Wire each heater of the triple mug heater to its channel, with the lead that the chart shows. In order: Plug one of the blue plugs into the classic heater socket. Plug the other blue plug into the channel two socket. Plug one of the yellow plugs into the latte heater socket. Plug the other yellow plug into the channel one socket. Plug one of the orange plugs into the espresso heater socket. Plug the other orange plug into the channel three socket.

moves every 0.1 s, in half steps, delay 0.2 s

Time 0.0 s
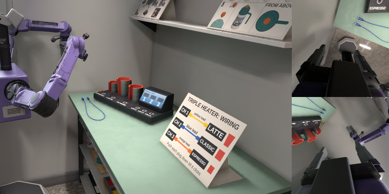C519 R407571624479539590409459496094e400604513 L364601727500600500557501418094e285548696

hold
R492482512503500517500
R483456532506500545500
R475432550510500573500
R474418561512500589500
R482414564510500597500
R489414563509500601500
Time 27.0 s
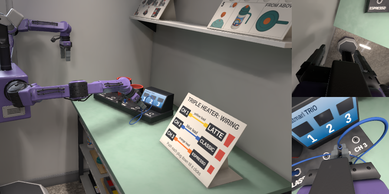C519 R508653648562573530544500410013e424603565 L363601727500600500557500418094e286548696

R500532500
hold
hold
hold
hold
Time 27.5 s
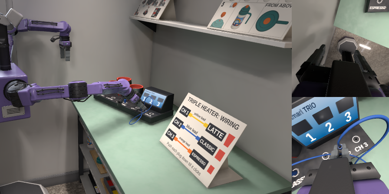C519 R507655648563571531544500410013e424604565 L363601727500600500557500418094e286548696

hold
R500508500
R500498500
R500496500e500504500
Re499504497
hold
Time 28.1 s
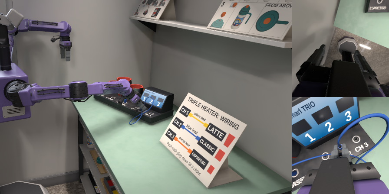C519 R508655648562572530544500410013e424604565 L363601727500600500557500418094e285548696

hold
hold
hold
R498494499501500498517
hold
R498496499
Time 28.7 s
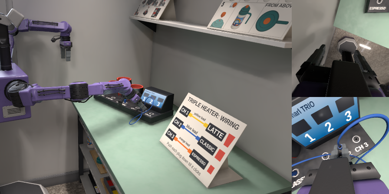C519 R508655648561573530544500410013e424604565 L364601727500600500557501418094e286548696

hold
R493490497
R480466491
R464436483
R454414476
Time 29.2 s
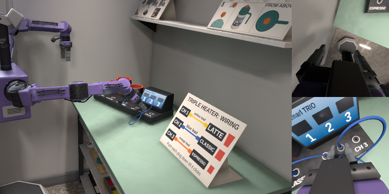C519 R507654648562573530544500410030e424604564 L364601727500600500557501418094e285548696

R443404467
R431398458
R421398446
R413400440
R423416447
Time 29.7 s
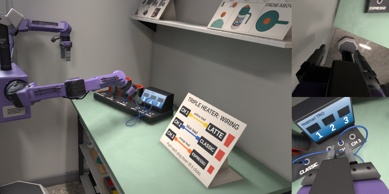C519 R499640644562572530544500410030e422597555 L364601727500600500557500418094e286548696

R448446465
R473474483
hold
hold
hold
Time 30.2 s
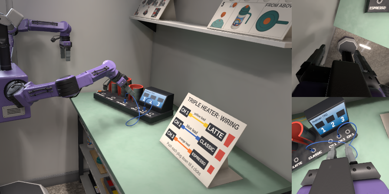C519 R487626635562572530544500410030e417592543 L363601727500600500557500418094e286548696

R499498497
B501500498
B502500493
B505500484
B508500474
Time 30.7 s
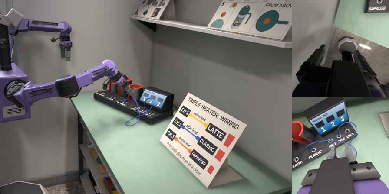C519 R487625635562573530544500410030e417592543 L364601727500600500557501418094e286548696

R502502496 L503500499 B512500465
B514499457
L503500499 B517499450
L503500499 B519499443
R501500498 B522499437
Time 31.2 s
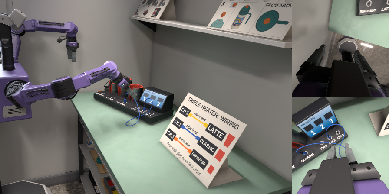C519 R492626620564573524535500406030e414592535 L378601723500600500549500413094e298548700

R501500498 L502500499 B524498429
B526498423
L503500496 B527498419
R500500496 B528498417
R498500498 B529498413
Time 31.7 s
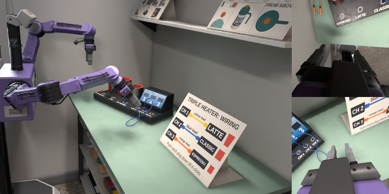C519 R500626582568573509513500401030e404592516 L412601708500600500528500404094e329548704

B530497411
B530497409
B530497409
B530497412
B530497413
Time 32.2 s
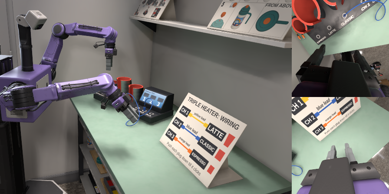C519 R496626530568573488483500401030e385592496 L451601677500600500498500400094e369548698

B529497415
B528498418
B526498423
B525498427
B523498431
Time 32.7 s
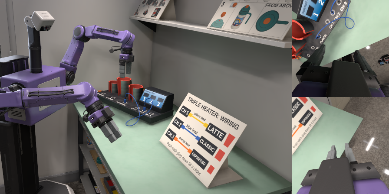C519 R477626482561573469454500411030e362592483 L478601636500600501468501405094e407548680

R500498500 B521498438
B518498446
R501498502 B515499453
L498500504 B513499462
R501498504 B510499469
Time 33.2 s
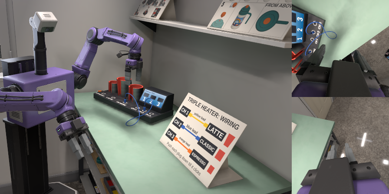C519 R454626451552573456435500424030e342592478 L490601600500600501447501415094e430548660

B507499477
L500500503 B504499486
R502498504 L500498506
hold
hold
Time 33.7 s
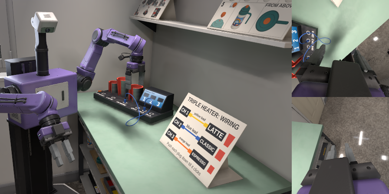C519 R443626440548573451428500430030e333592477 L492601585500600501439501421094e439548650

hold
hold
B500500500
E510500
E532500
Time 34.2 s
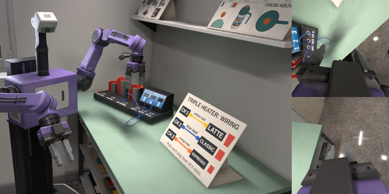C519 R443626440548573451428500431030e333592478 L492601585500600501439501421094e439548650

E563500
E597500
E626500
E650500
E664501
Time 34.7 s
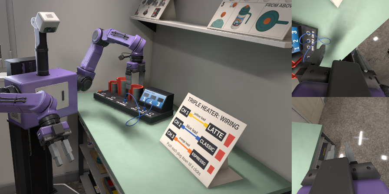C519 R443626440548573451428500431030e333592477 L492601585500600501439501421094e439548650

E670501
E666501
E653500
E630500
E600500
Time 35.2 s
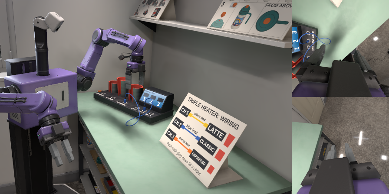C519 R443626440548573451428500431030e333592477 L492601585500600501439501421094e439548650

E565500
hold
hold
hold
hold
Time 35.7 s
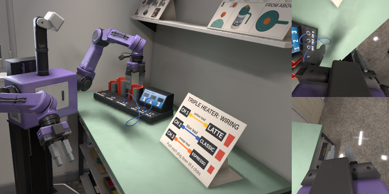C519 R443626440548573451428500431030e333592477 L492601585500600501439501421094e439548650

hold
hold
L522504523494476513500
L547510547487450525500
L571518571481426539500
L583526584479414545500
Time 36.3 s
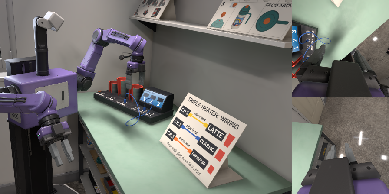C519 R442626440548573451428500431030e333592477 L493601586498600500443499418094e439548650

L586532594480410546500
L585536598482408544493
L584538603483408543500
L583538610483408543490e547548559
L584538618483406540500
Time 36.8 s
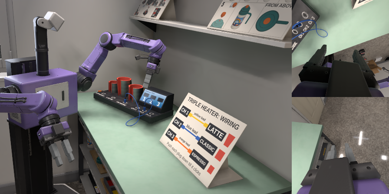C519 R443626440548573451428500431030e333592477 L508606602476595479497478403087e448554656

L583540626483406540489
L581540634484406539500
L576538640485406537488
L571534647486408533500
L566532653487408531490e506534549
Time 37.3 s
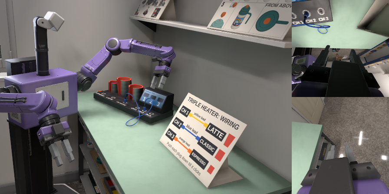C519 R443626440548573451428500431030e333592477 L524613624473584452559475423054e456563667

L559532658490412528500e504520527
L554530661490412525492e508512506
L549528664492414522500e512510495
L543526668493416521497e516516493
L536526670496418517500e518520500
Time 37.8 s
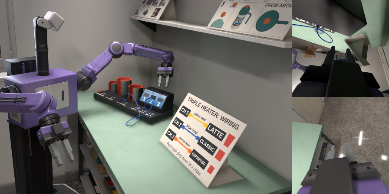C519 R443626440548573451428500431030e333592477 L535619653491575435595487471036e458569676

L529528672496418515500e518526510
L524532672497420513500e511530522
L518538673498420512500e506534531
L513550669501424508500e510536529
L510566664502426507500e510538529
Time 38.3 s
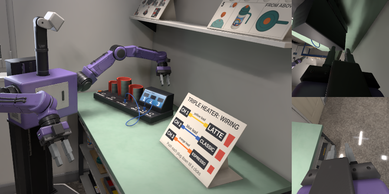C519 R443626440548573451428500431030e333592477 L542625685518573434597498524033e461573677

L504590643505436504500e511538525
L501608618506448502500e512540520
L494620583507464501500
L492616553507476501500
L493586528
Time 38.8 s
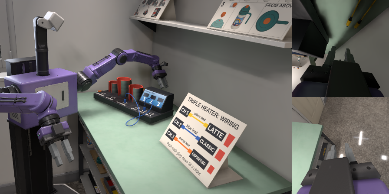C519 R443626440548573451428500431030e333592477 L543639712540575447578502562033e462581682

L495550512
hold
hold
L498502499
L498500499502500501500
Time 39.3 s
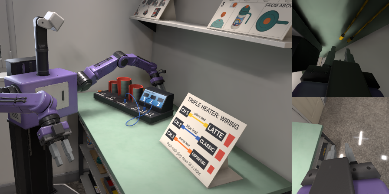C519 R443626440548573451428500431030e333592477 L542652717544576452573500568033e464585684

hold
L500500500
hold
hold
hold
L509524492500494500500
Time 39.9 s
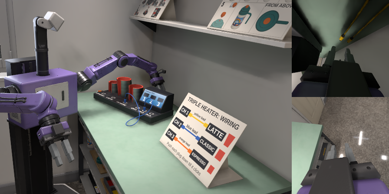C519 R443626440548573451428500431030e333592477 L542652717544577453573500568033e464585683

L517550486500490500500
L523572478500486500500
L526580478500486500500
L524570481
L517556486
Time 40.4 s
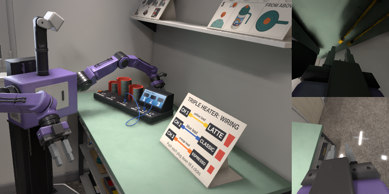C519 R443626440548573451428500431030e333592477 L544659715546577455570500571033e466586682

L510540490
L505528494
L503518497
L501508498500500500467
hold
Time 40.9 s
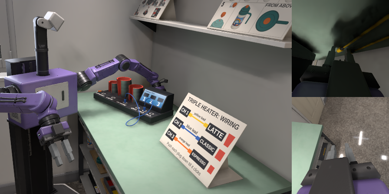C519 R443626440548573451428500431030e333592477 L547669712547577456568500574033e468590682

hold
hold
hold
hold
L501476493503502497500e503482484
L501446486505508494500e499462473
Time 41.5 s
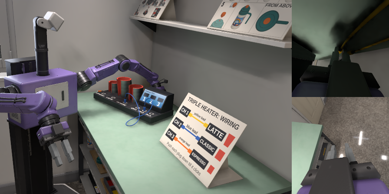C519 R443626440548573451428500431030e333592477 L547669712547576456568500574014e468591682

L498408477512516489500
L491382470518526481500
L481362463526536475500
L471354460531542469500
L456350459535550467500e446392437
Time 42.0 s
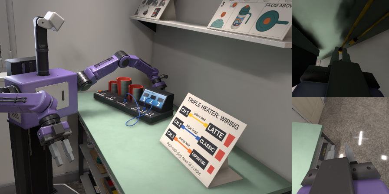C519 R443626440547573450428500431030e333592477 L547657709549576457573491568014e467584678

L443352459538554464500e443398425
L428356456543558460500e442406413
L415364456547560459500e440416404
L402374455548562457500e437424397
L391384457551564457500e440438391
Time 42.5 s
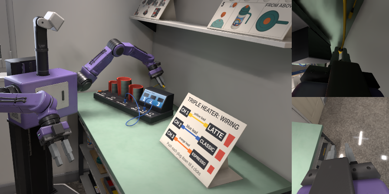C519 R443626440548573450428500431030e333592477 L538630702553575459584460536014e458564665

L379396458554566456500e433446396
L371408458555568455500e435458397
L363420459558568455500e434466401
L356430461560568456500e429472407
L350442465561566457500e424476416
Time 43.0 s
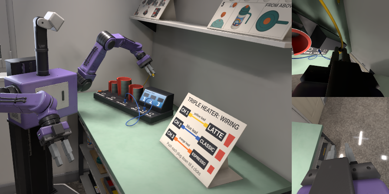C519 R443626440547573451428500431030e333592477 L517609694558572462573434485014e446552646

L346454469561566457500e433486421
L343472474560564459500e449496430
L343490480561562460500e459500443
L351514489559560463500e471502463
L364536499556556466500e483500483
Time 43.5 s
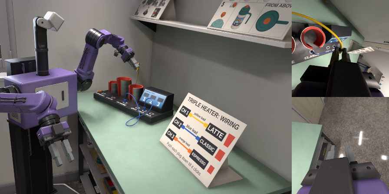C519 R443626440548573451428500431030e333592477 L489599688563569464536434435014e433548629

L381556509551550470500e502500507
L399572515547544474500e520500527
L417586522543540476500e537500546
L432594526542538477500e547502565
L445602532541536479500e556506583
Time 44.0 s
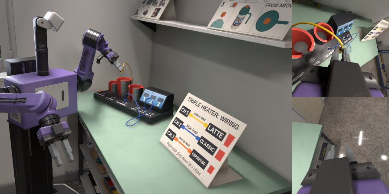C519 R443626440548573451428500431030e333592477 L466607689566567466497457410014e430548626

L452608536541534479500e558510597
L463614539539532481500e560518609
L468616541538530482500e557524620
L477614541534526484500e560536619
L482608537529522487500e564550615
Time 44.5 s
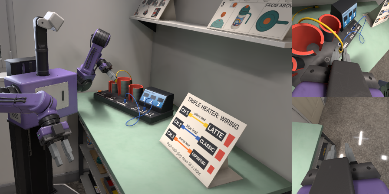C519 R443626440548573451428500431030e333592477 L456626695569565467471483406014e439548641

L488598534520516491500e559556601
L491584529e552556584
L493558521e535542558
L495532512503500500500
hold
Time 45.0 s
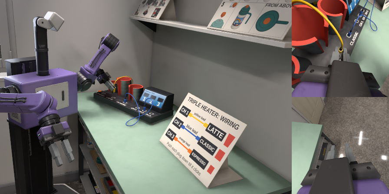C519 R443626440548573451428500431030e333592477 L453645701570564468459499409014e450556662

hold
hold
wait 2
L498508499
L494514498
L494520498
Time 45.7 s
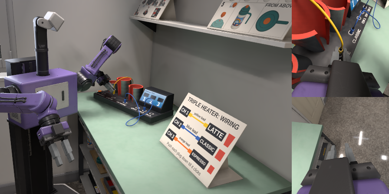C519 R443626440548573451428500431030e333592477 L453647702570564468459500409014e453560666

L496522499
L498522499502500501500e511516515
L500522500e518520512
L500520500e521524512
L500520500e518524512
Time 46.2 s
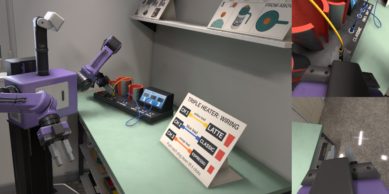C519 R443626440548573451428500431030e333592477 L452650702570564468459500409014e453561668

L500518500e514520511
L500520500
L500520500
L500520500
hold
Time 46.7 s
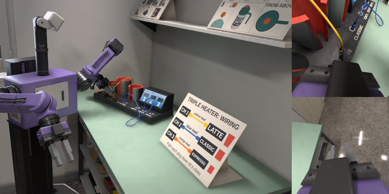C519 R443626440548573451428500431030e333592477 L452653702570564469459501409014e456565671

hold
hold
L500504500
L500500500
L500498500
hold
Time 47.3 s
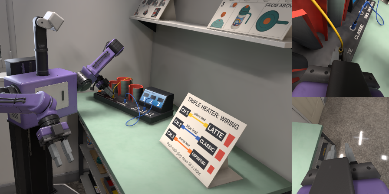C519 R442626440548573451428500431030e333592477 L452655702571564469459501409014e457565672

L500498500
hold
hold
L500498500500500500516
hold
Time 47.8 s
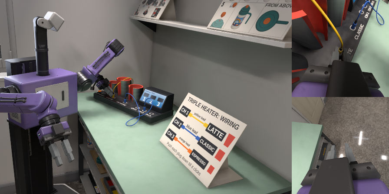C519 R443626440548573451428500431030e333592477 L452655702569565469459500409014e457565671

hold
hold
L492488504
L475466511
L467436515
L470406514e472462464
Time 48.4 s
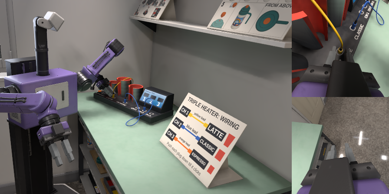C519 R443626440548573451428500431030e333592477 L452654702569565469459500409030e457565670

L481382510494496501500e465450442
L492366506484488507500e456442425
L502360507474478512500e445440416
L509362508465470518500e438442418
L518368510459464521500e434450423
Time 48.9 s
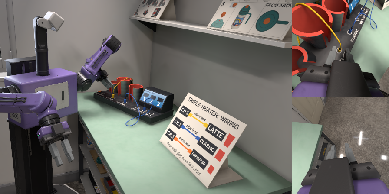C519 R443626440548573450428500431030e333592478 L448638704569565469461498408030e452558664

L528376510457462521500e435458431
L541384513455460523500e439466442
L555394515454458524500e447474454
L574408517451454527503e460482467
L593426519449450528500e476488482
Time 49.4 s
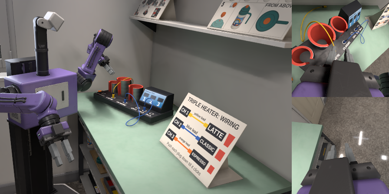C519 R443626440548573450428500431030e333592478 L451614706567567468483472406030e441549649

L613446520445446529500e495496496
L630470522441442534500e512504510
L641494523437436536500e529512521
L646518524434432539500e541520529
L647536523434430539504e549526535
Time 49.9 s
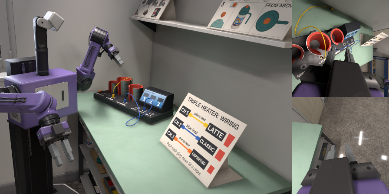C519 R443626440548573451428500431030e333592477 L468600710564569467520443420033e436547646

L643550522433428541500e555532540
L641558520436428540503e558536543
L638564521436426543500e561540545
L640570519437426542500e561546548
L638576518437426542500e562554554
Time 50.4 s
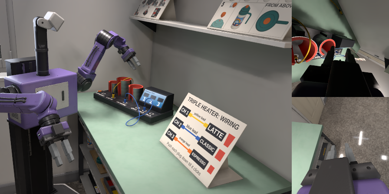C519 R443626440548573451428500431030e333592477 L495606714560572465563430466037e445551652

L640582519439426543500e562562557
L640588519439424543500e563572559
L640596519442426543500e563582562
L637606517443426541500e562594564
L628614515447430539500e559602564
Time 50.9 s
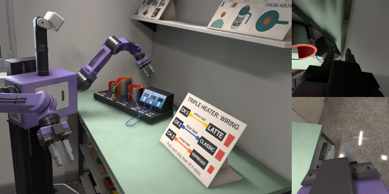C519 R443626440548573451428500431030e333592477 L520619717556574463583450526037e456561662

L616622513452434536500e553608562
L595624511460444532500e545606553
L570622506468454526500e535596542
L546602504478466518500
L523568503
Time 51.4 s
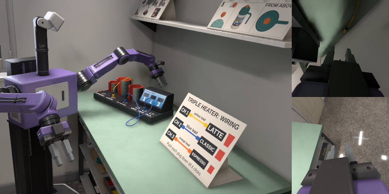C519 R443626440548573451428500431030e333592477 L544639720552576462569488571037e467580674

hold
hold
hold
hold
hold
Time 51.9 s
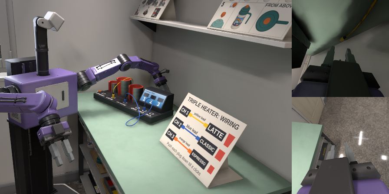C519 R443626440548573451428500431030e333592477 L550652720552577462559500581037e470589678

hold
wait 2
Le495496506
Le487490513
Le481486520
hold
